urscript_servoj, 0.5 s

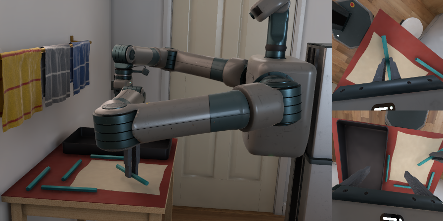R joints 95 36 -85 106 96 -96 70, 580 -165 162, 0 0 -100, 0 100 0, 128. L joints 83 27 -89 118 84 -91 45, 498 71 47, 0 0 -100, 71 70 0, 15. Torso joints 614. Base. Camera 272 1220 539, 10 -97 -23, -99 -11 3
servoj([1.6561, 0.6367, -1.4857, 1.8543, 1.6737, -1.6837, 1.2242]) # right
rq_move(0) # right
servoj([1.4562, 0.4775, -1.5496, 2.0582, 1.4599, -1.5923, 0.7870]) # left
rq_move(226) # left
set_torso([0.614])
set_base([0.000, 0.000, 0.0000])

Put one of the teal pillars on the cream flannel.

servoj([1.6565, 0.6370, -1.4852, 1.8544, 1.6746, -1.6840, 1.2240]) # right
servoj([1.4681, 0.3823, -1.5617, 1.9867, 1.4638, -1.5800, 0.4280]) # left
rq_move(235) # left
